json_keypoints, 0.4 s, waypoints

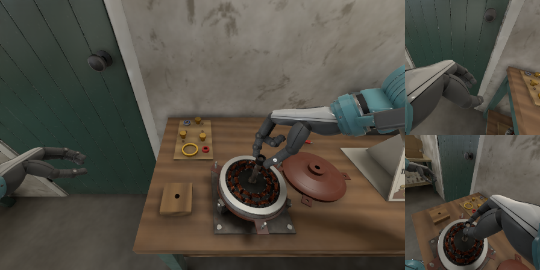R 436 -125 164, -25 43 -87, 87 50 0, 6, tips 15 30 125, 16 60 126, 7 44 69. L 472 318 85, 39 -63 -67, -82 -57 6, 34, tips 15 -22 124, 21 -71 125, 4 -71 125. Base. Head 0 43. Camera 230 0 415, 73 0 -68, 0 -100 0
{"right": {"points": [465.8, -177.4, 267.8, 424.1, -132.0, 163.9, 447.0, -118.8, 163.9], "thumb": [15.2, 30.4, 124.9], "index": [15.8, 59.7, 125.9], "middle": [6.5, 44.0, 69.0]}, "left": {"points": [425.1, 393.2, 165.3, 450.1, 302.2, 86.4, 494.5, 333.1, 83.4], "thumb": [15.3, -21.8, 124.1], "index": [20.8, -71.0, 125.1], "middle": [3.8, -70.9, 124.8]}, "base": [0.0, 0.0, 0.000], "head": [-0.002, 0.750]}

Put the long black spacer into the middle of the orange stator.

{"right": {"points": [465.8, -177.5, 258.8, 426.9, -130.5, 155.0, 444.3, -120.5, 155.0], "thumb": [17.1, 37.4, 123.9], "index": [16.6, 53.8, 124.2], "middle": [6.5, 44.1, 69.2]}, "left": {"points": [425.3, 393.3, 165.6, 450.3, 302.3, 86.7, 494.7, 333.3, 83.7], "thumb": [15.5, -21.9, 124.1], "index": [20.7, -70.9, 125.1], "middle": [3.8, -70.8, 124.5]}, "head": [-0.003, 0.748]}
